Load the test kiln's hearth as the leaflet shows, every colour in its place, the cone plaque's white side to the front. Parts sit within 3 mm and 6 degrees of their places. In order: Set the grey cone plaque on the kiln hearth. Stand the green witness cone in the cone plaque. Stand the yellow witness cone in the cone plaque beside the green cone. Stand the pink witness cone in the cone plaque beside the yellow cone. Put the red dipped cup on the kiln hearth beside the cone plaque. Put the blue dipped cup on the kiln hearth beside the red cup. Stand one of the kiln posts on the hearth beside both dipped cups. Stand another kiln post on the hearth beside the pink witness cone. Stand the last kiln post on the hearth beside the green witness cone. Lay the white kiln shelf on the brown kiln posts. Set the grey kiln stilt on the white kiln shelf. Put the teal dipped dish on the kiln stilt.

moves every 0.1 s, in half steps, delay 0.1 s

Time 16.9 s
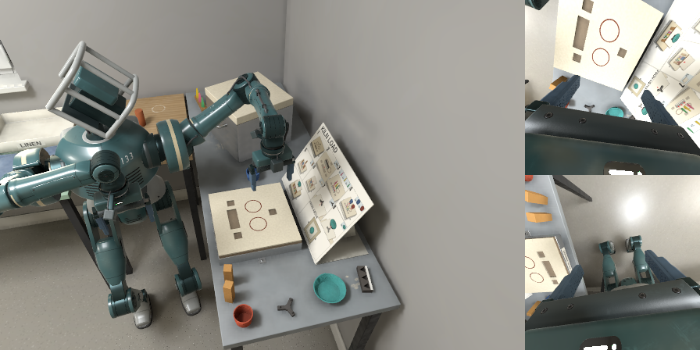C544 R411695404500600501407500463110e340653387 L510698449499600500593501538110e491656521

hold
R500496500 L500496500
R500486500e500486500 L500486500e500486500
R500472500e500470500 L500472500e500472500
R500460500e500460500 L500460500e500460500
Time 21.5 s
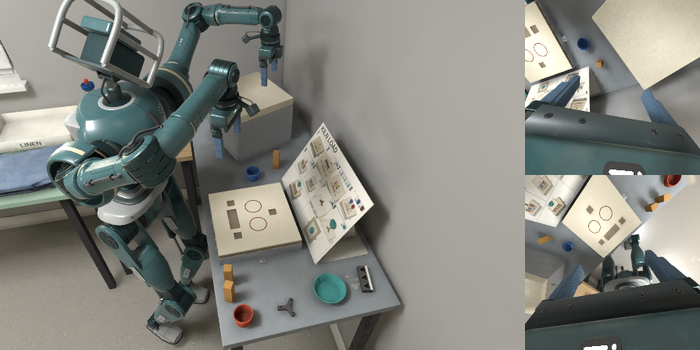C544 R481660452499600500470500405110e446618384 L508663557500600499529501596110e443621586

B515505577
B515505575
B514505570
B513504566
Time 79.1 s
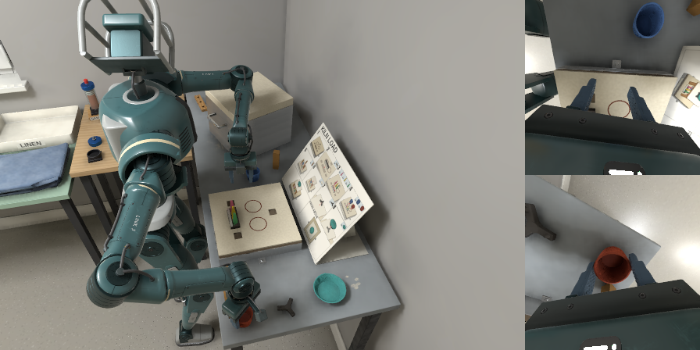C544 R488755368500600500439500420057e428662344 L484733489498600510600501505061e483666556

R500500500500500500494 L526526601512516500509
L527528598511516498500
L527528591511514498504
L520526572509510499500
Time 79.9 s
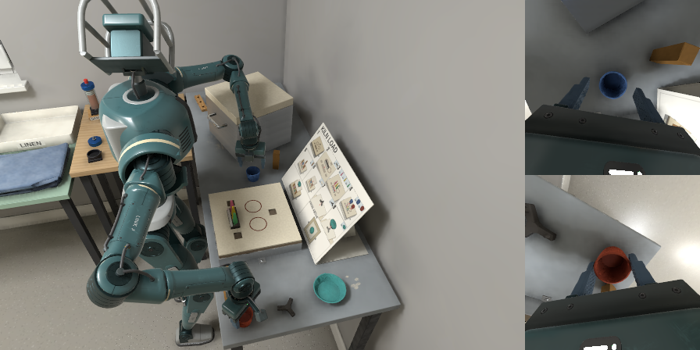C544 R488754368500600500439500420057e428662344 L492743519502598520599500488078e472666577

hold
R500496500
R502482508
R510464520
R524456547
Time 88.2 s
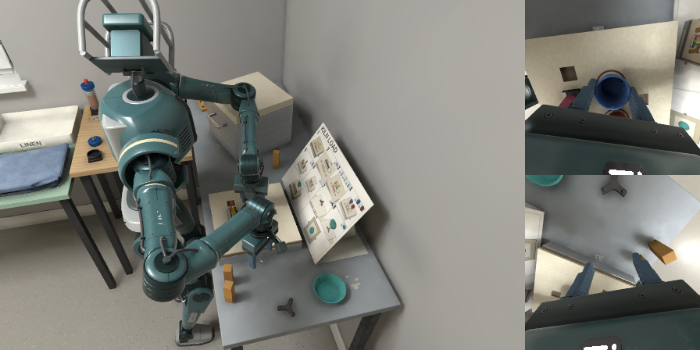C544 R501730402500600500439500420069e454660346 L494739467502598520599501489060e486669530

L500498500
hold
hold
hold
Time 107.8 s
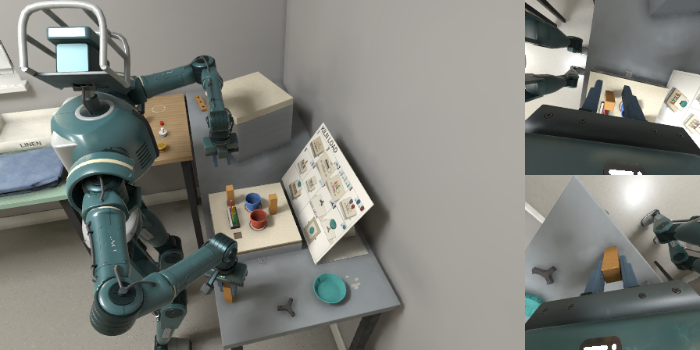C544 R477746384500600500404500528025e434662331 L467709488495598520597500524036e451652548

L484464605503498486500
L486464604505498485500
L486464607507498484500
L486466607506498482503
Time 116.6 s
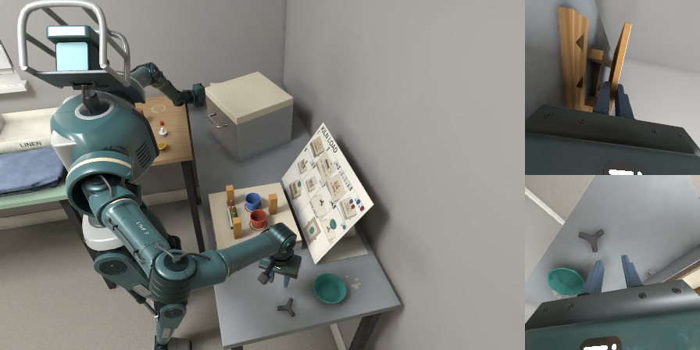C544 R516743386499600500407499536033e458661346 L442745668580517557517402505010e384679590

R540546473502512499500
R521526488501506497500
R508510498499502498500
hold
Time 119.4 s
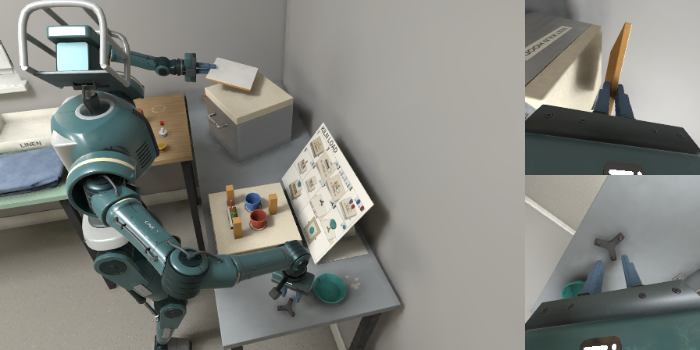C544 R523751381500600500410500543033e462665350 L455681604598514514514401498011e334644575

L534502383498534492500
L532504383498534492500
L529504379497534490500
L524502382497534490500
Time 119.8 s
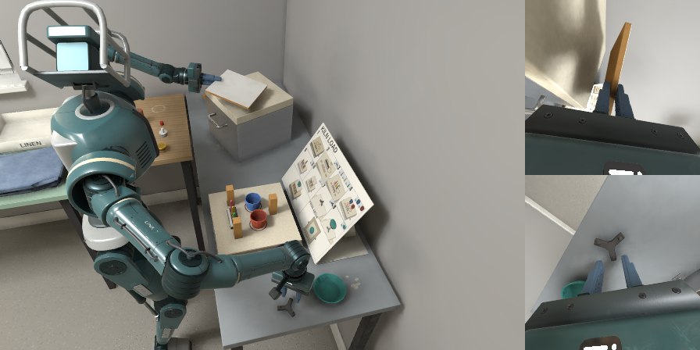C544 R523751381500600500410500543033e462665350 L462683579599512489511401496011e339644579

L523500383496534493500
L518500384496534493500
L517500382496534493500
L513500382496532493500
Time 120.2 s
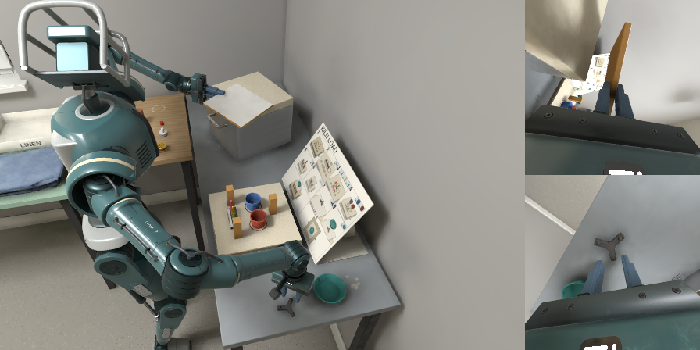C544 R523751381500600500410500543033e462665350 L467684554593509465507400495011e347647584

L510500382494532494500
L508498383493532492500
L508498383494532494500
L507500384492532495500
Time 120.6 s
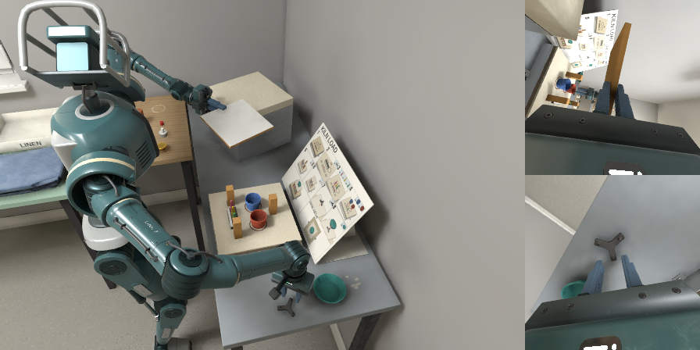C544 R523751381500600500410500543033e462665350 L469685529582506444504400495011e358654589

L506498382492530495500
L507498384492528495500
L508500385493528497500
L510508386493526497500e603568489
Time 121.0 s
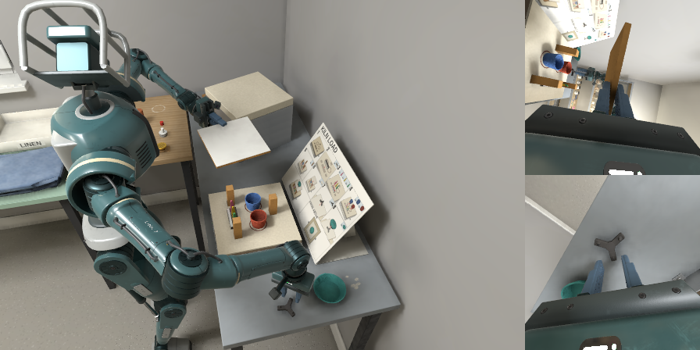C544 R523751381500600500410500543033e462665350 L471685504568504427502400497011e375666592

L513518391493524497500
L520534399493518497500
L531552409495512499500
L539570429
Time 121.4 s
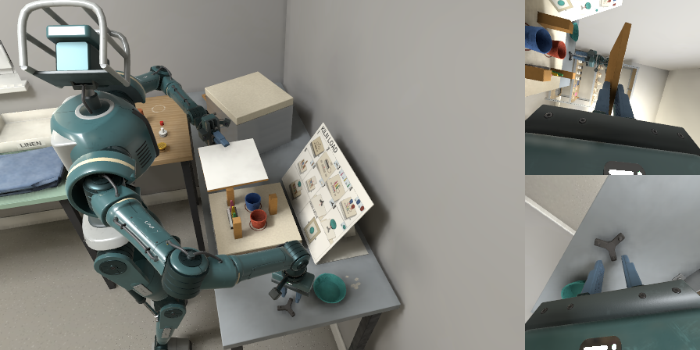C544 R523751381500600500410500543033e462665350 L475691481556502417501400498011e396682588

L544582450495502499500
L547592469
L546592486
L538580498
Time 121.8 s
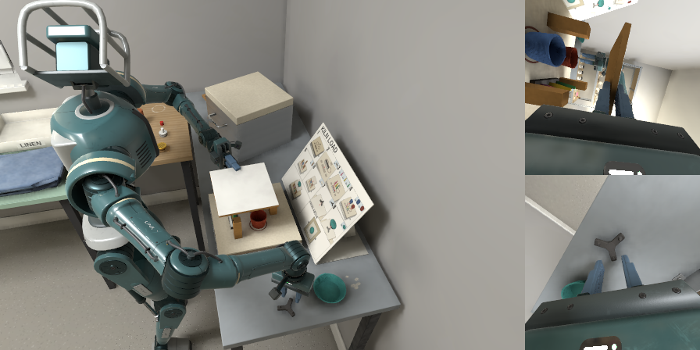C544 R523751381500600500410500543033e462665350 L484709472555501417501400499011e409695578

L529558501
L514528501e522498489
L504508500
hold
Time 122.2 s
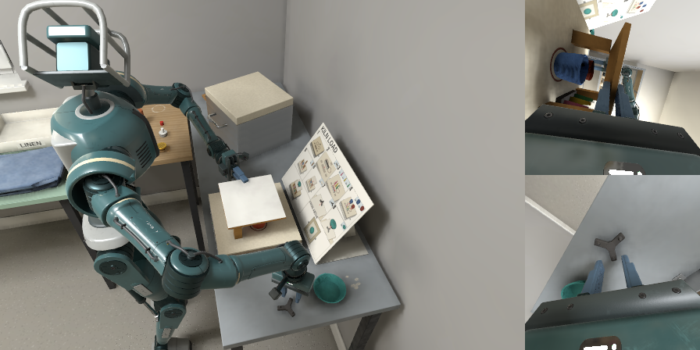C544 R523751381500600500410500543033e462665350 L490720471555502417501400499011e417694575

hold
hold
L498496501493500497500
L498500501
L500506500492500498500
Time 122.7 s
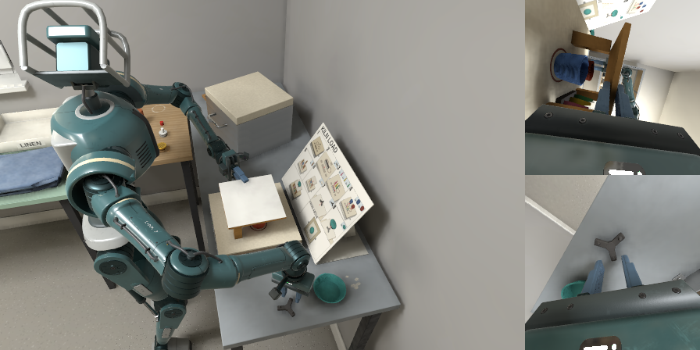C544 R523751381500600500410500543033e462665350 L490720472555501417501400500011e417694575

L499508498492500498500
L499508498
L499508498496500498500
L500506500
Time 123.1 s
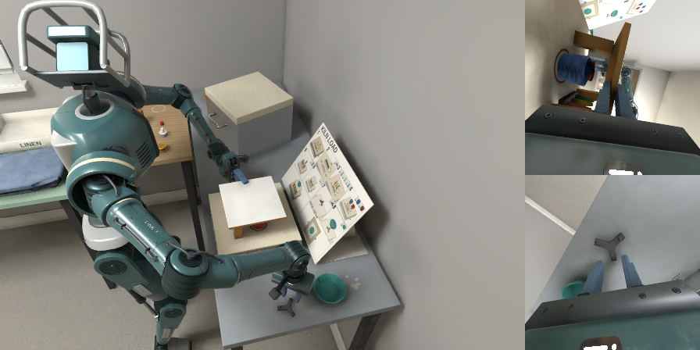C544 R523751381500600500410500543033e462665350 L490722472555499417501400502011e417695574

L498502501496500498500
hold
L500500500500500500510
hold
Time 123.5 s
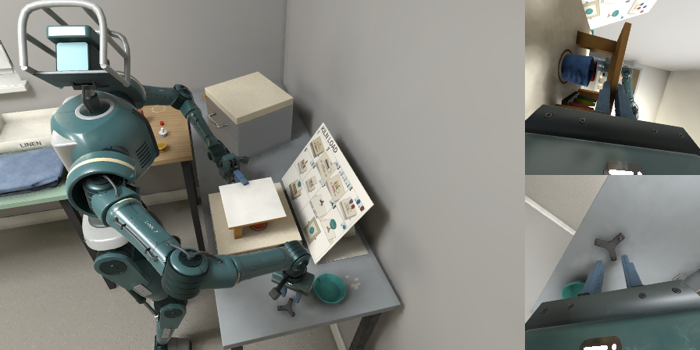C544 R523751381500600500410500543033e462665350 L489723472555498417500400502010e417695573

L500500500
hold
L502502496
L507500489
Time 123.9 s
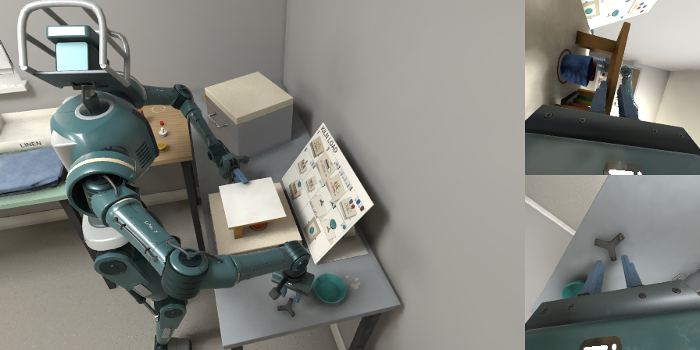C544 R523751381500600500410500543033e462665350 L489723471555498417500400502020e418695573

L511500484
L514500480
L512500481
L510500485
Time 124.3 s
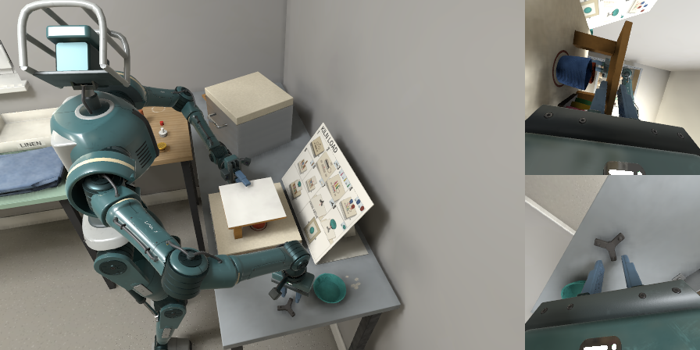C544 R523751381500600500410500543033e462665350 L492723468555498417500400503020e420697571

L506500491
hold
hold
L499500498500500500480
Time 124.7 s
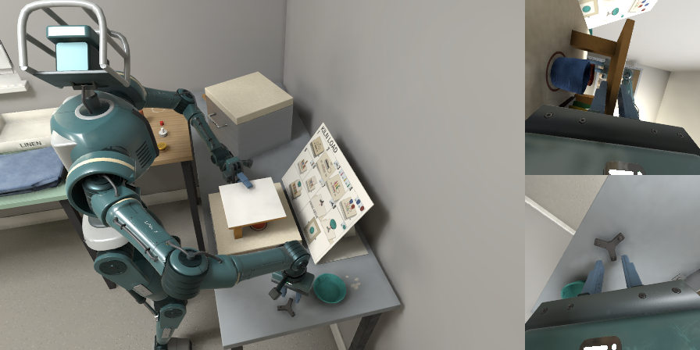C544 R523751381500600500410500543033e462665350 L493723466555498417500400503020e421698569

hold
L500500500
hold
L500498500
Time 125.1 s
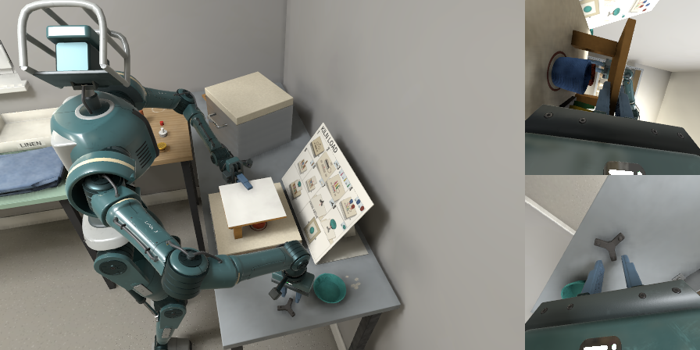C544 R523751381500600500410500543033e462665350 L493723466555499417501400502010e421698569

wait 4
L500496500
hold
hold
L500490500
L500484500493500497500
L500480500
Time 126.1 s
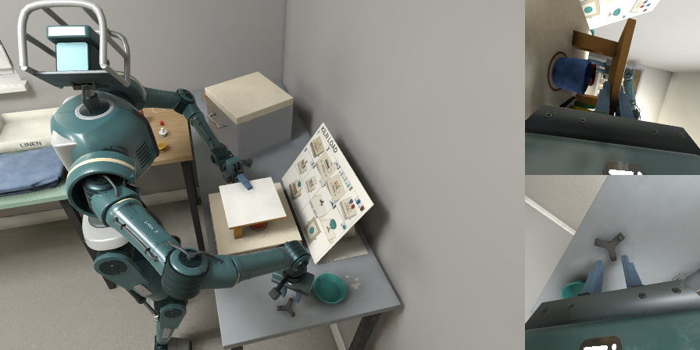C544 R523751381500600500410500543033e462665350 L493723466555500417501400501010e421698569

L498482501492500498500
L501482506492502498500
L502486511
L504494514496502498500
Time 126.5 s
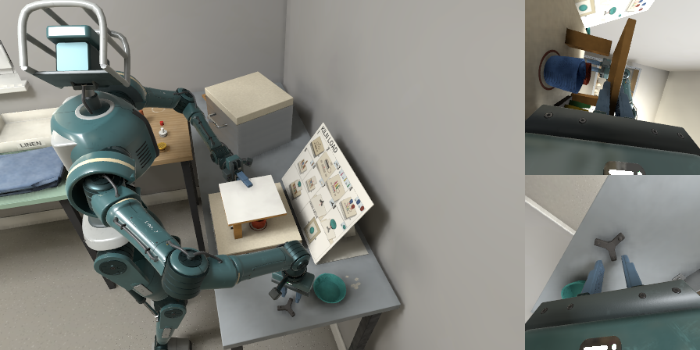C544 R523751381500600500410500543033e462665350 L493720467555496416500400504010e421697570

L503500512496502498500
L502504508
L499506503
L497508499498500501500
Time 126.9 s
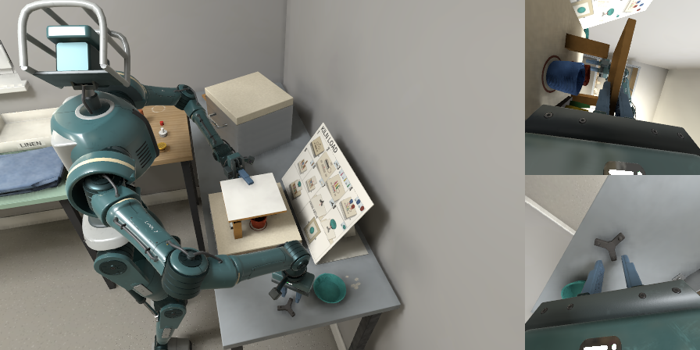C544 R523751381500600500410500543033e462665350 L494721469553496416499400505010e422694571

L499506498
L500504500
L500502500499500498500
L500500500
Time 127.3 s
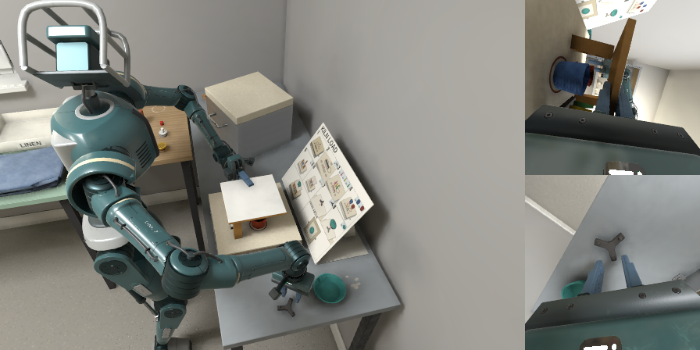C544 R523751381500600500410500543033e462665350 L494723469553497416500400504010e422695571

hold
hold
L500498500498500501500
L499498498501500502500
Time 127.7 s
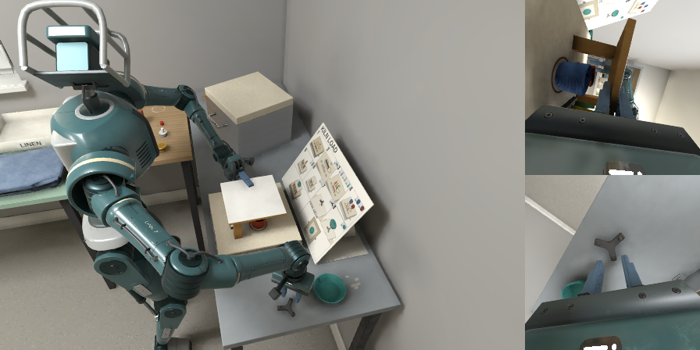C544 R523751381500600500410500543033e462665350 L494723469553498415500400503010e422695571

L499498498
L499500498500500500513
hold
hold
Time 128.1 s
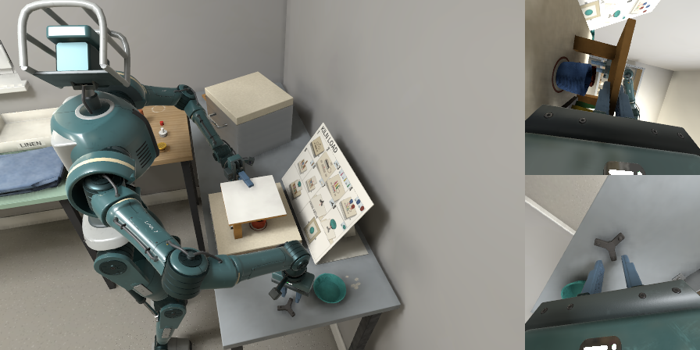C544 R523751381500600500410500543033e462665350 L494723469553500415501400501015e422694571

hold
hold
hold
hold
hold
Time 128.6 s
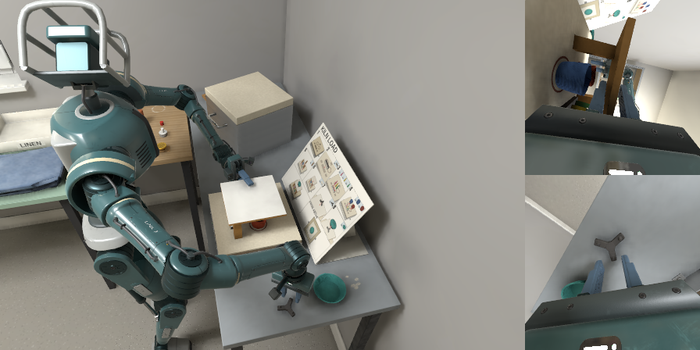C544 R523751381500600500410500543033e462665350 L494723469553500415501400501023e422694571

hold
hold
L501502502
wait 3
R500518500 L490500515
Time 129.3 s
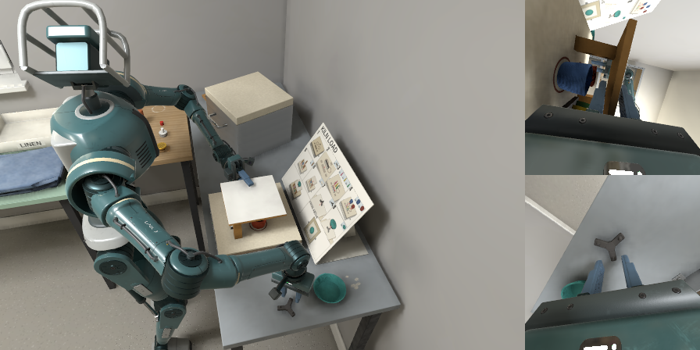C544 R523751381500600500410500543033e462665350 L494724469553500415501400501023e422694571

R498536501 L482500528e486482520
R498540501 L478500537
R499532498500500500494 L478498537
R499520498 L476502541505498504500
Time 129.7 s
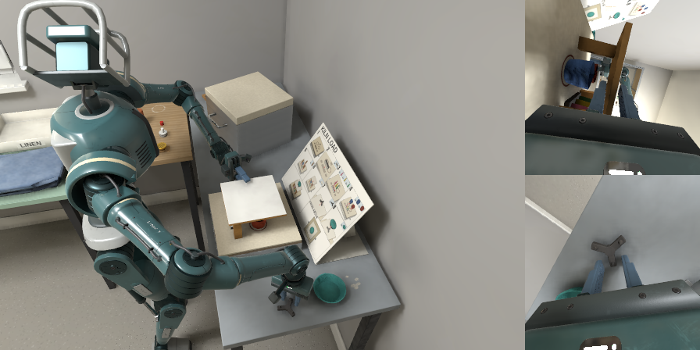C544 R523759381499600500410500543033e464668352 L490724476554500416501400501023e418690576

L474502542510494508503
R501500502502500499494 L481492537517490513500
L488484526525488518500
R500500500500500500494 L492476514528488518500
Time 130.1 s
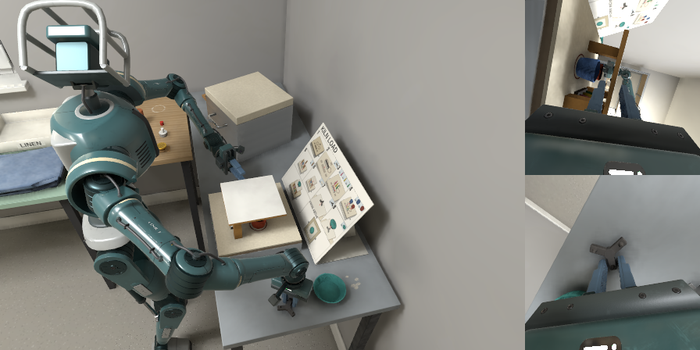C544 R523759381500600500410500543021e464669352 L486723483557512419508401492026e411687581

L494474509526490519500
R500500500500500500495 L496474512526490519500
R500500500 L499472514527486521503
R500500500500500500496 L499472517528484523500
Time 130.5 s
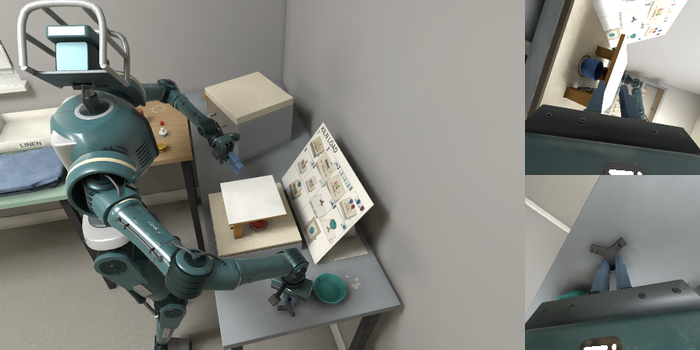C544 R523759381500600500410500543012e464669352 L484717486560535428524407474026e402693582

L497474518526484524500
L498482515519490516500
L500492507
hold
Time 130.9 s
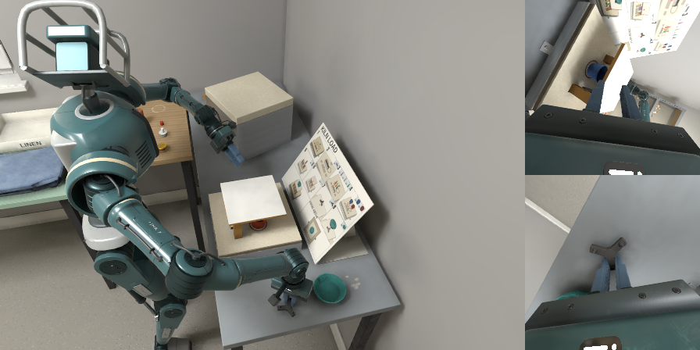C544 R523759381500600500410500543011e464669352 L484712489559554440539416463029e406692581

hold
L499500498500500500500
hold
R499484503500496500500 L497494507508496509500
R497460507500492500500 L495484515519490519503
R491436524500484500500 L493478523522486524500
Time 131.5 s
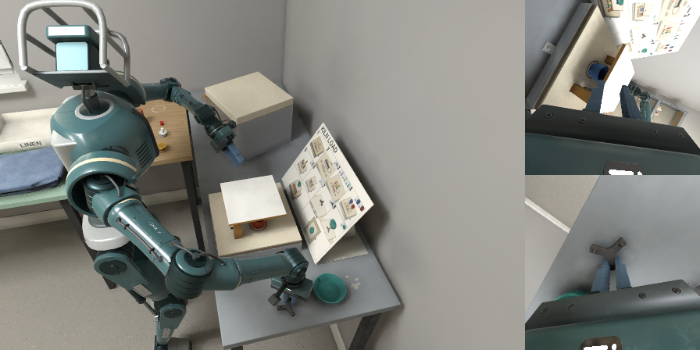C544 R523758381500600500409499542011e464668352 L483712489558557442542418461029e407691581

R480420545500476500500 L489480528523486526500
R472416562498468501500 L487488533524486528500
R468418571498464501500e502466499 L488494538524486528503
R469424575500462500500 L488504538522486529500
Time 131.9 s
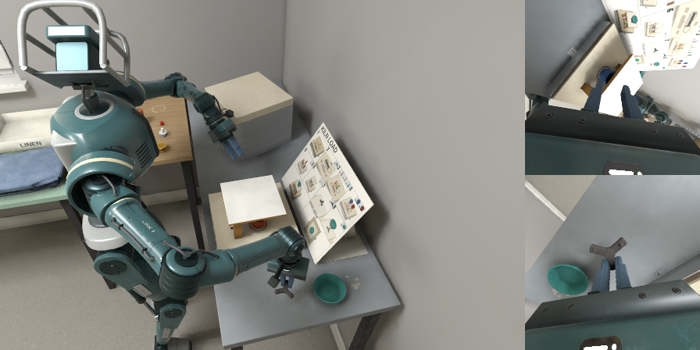C544 R519743389500600500404500527011e462662349 L481708495551576459560434454032e416685580

R469428575500462500500 L486512539522486529500
R467434576500462500500 L484518540520486530500
R467440576499460503500 L482518539518486529503
R465446582499460503500e522472529 L480518540519486531500
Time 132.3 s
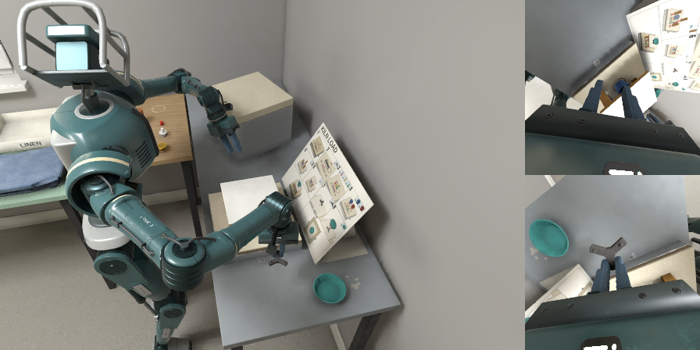C544 R513727405501600500400501499011e463657351 L478710503536590476576457452035e421680578

R465452585500462500500 L477518540519486531500e517482494
R462460588500462500500 L474516539519486531500
R462468591500462500500 L471514541516486530500
R458482596500460500500 L462516549515488528500
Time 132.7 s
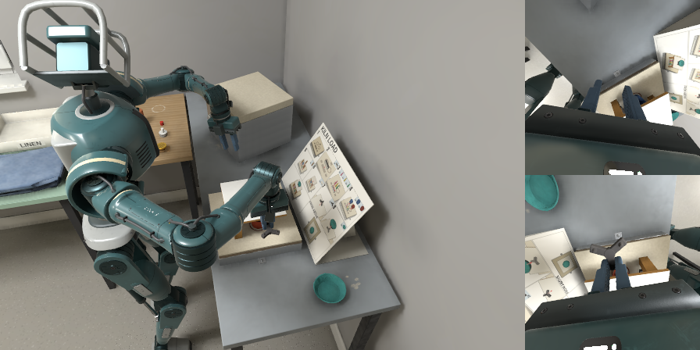C544 R505717423500600500404500470011e469650359 L473714511517598491588481456038e424677577

R458490600500462500500 L453514557511490522503
R456498604501464502500 L452512555507494515500
R456504604501466502500 L456510548
R462510588500472500500 L472506531
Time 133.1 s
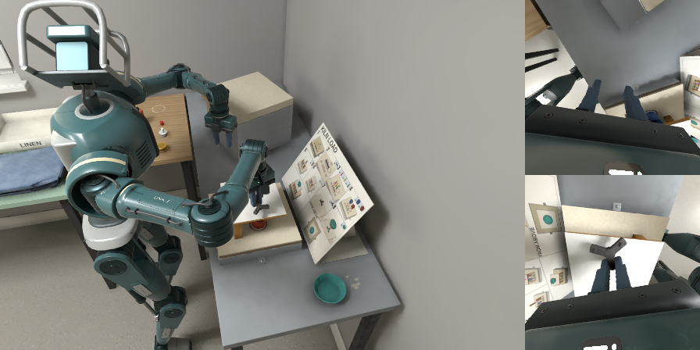C544 R497714444500600499416500445011e477649373 L464717522500600500592499462041e419676581

R474514565502480499500
R485512537502488499500
R495506515
hold
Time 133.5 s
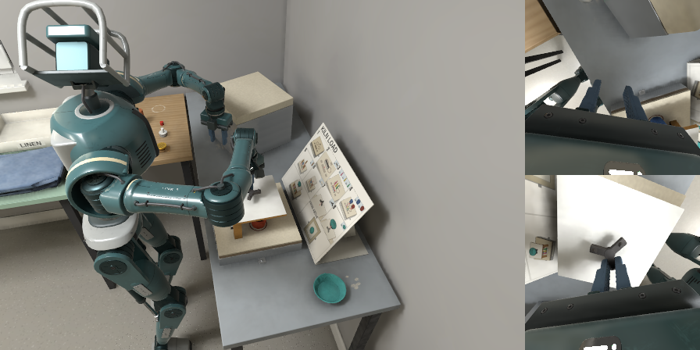C544 R490717459500600500426500432011e481650386 L461717526500600500592500462041e414675583

hold
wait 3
R501500497
hold
hold
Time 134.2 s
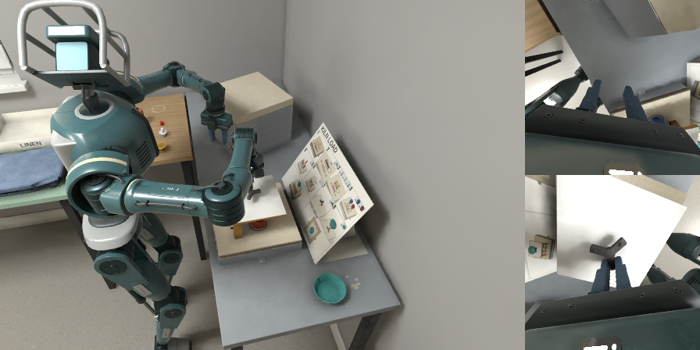C544 R490717459500600500427500432011e481650386 L461717526500600500592500462041e414675583

hold
R501516502501500502500
R501530502502500503500
R500530500
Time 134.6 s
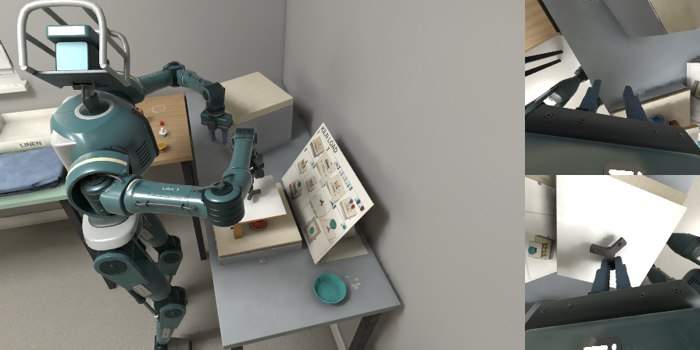C544 R491718459500600500427500432011e481651386 L461717526500600500592500462041e414675583

R502520499
hold
hold
hold
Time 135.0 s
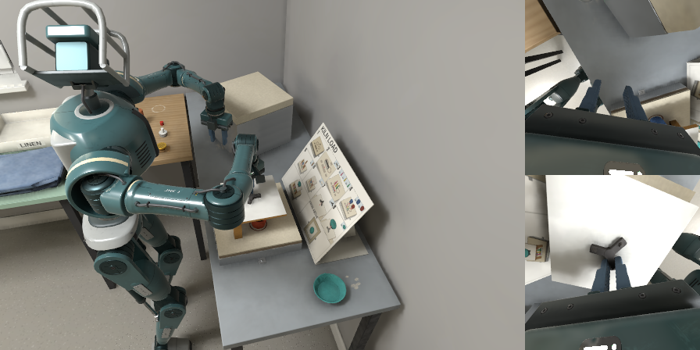C544 R491722459499600501427500432011e482653386 L461717526500600500592500462041e414675583

R500504500500500500513
R500502500
hold
hold
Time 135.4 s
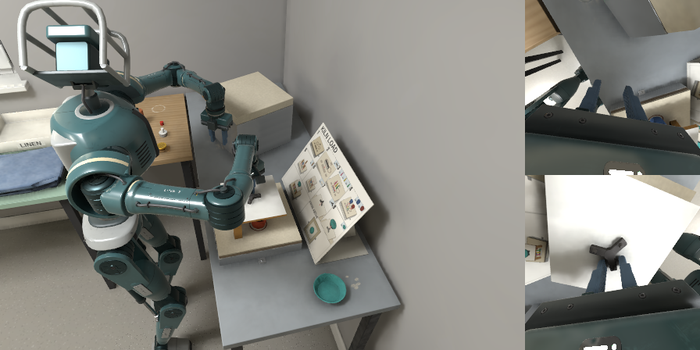C544 R491722459499600501427499432024e482654386 L461718526500600500592500462041e414676583

hold
hold
R502482499
R504466495500500500505
R519462474497498499500
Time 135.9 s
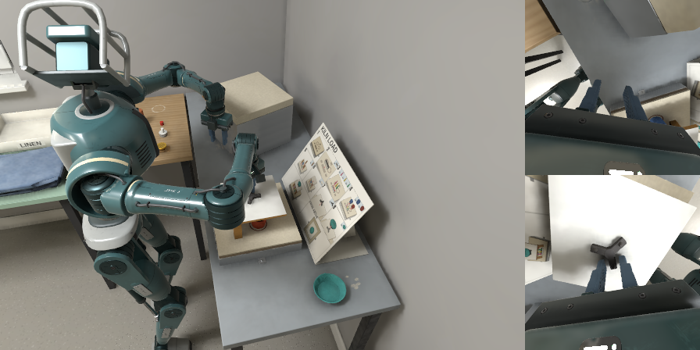C544 R491720459499600501427500432025e482653386 L461717526500600500592500462041e414675583

R536470448496498498509
R551474427498498497500
R560478414496496498510e477484444
R564482412495494496500e476490445
